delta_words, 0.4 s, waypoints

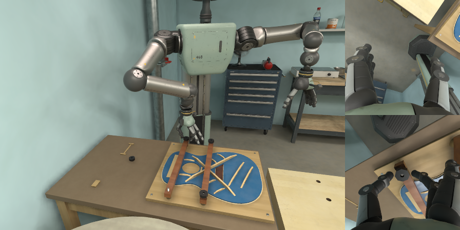R 63 594 1012, 0 100 0, 81 0 -58, 40, tips 0 -30 144, 23 93 137, 0 28 146, -23 91 138. L 644 395 983, 0 100 1, -98 1 -17, 126, tips 0 76 145, 23 -74 147, 0 -74 147, -23 -74 147. Base. Camera 670, -1 41 91, 100 3 0

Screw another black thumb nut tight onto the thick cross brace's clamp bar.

R near 1 ccw 49 close 1t500500501i500510492m500500501r500510492 L right 0 tipaway 0 B500500500
